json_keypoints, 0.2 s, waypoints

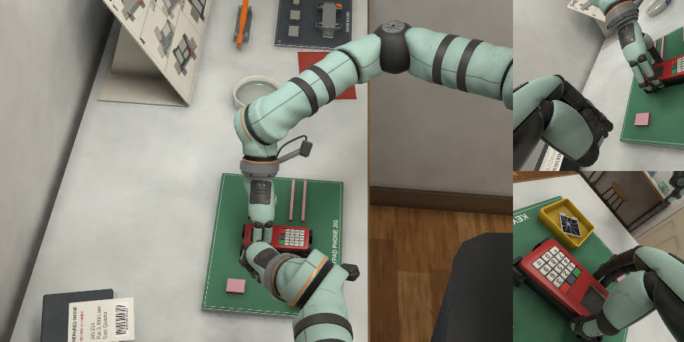R 516 -51 42, -1 0 -100, -15 99 0, 51, tips 13 7 105, 18 71 105, 4 71 105. L 490 104 143, 16 -13 -98, -76 62 -21, 0, tips 18 -37 68, 15 -38 104, 5 -37 63. Base. Camera 343 795 1185, 14 -65 -75, -97 -23 1
{"right": {"points": [517.4, -50.6, 162.3, 521.3, -85.8, 42.2, 510.3, -15.3, 42.4], "thumb": [12.9, 7.2, 104.6], "index": [18.0, 71.1, 105.5], "middle": [3.5, 71.1, 105.3]}, "left": {"points": [471.2, 119.8, 260.0, 482.8, 110.3, 140.5, 498.0, 97.9, 144.6], "thumb": [17.6, -36.6, 67.6], "index": [15.2, -37.6, 103.7], "middle": [5.0, -37.0, 62.9]}, "base": [0.0, 0.0, 0.000]}

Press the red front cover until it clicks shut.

{"right": {"points": [516.5, -50.9, 171.7, 520.3, -85.9, 51.6, 509.4, -15.6, 51.8], "thumb": [12.8, 7.5, 104.6], "index": [18.0, 71.6, 105.5], "middle": [3.6, 70.8, 105.4]}, "left": {"points": [471.1, 119.9, 260.0, 482.8, 110.4, 140.5, 497.9, 98.0, 144.7], "thumb": [17.6, -37.0, 67.6], "index": [15.0, -39.5, 104.0], "middle": [5.0, -37.0, 62.8]}}
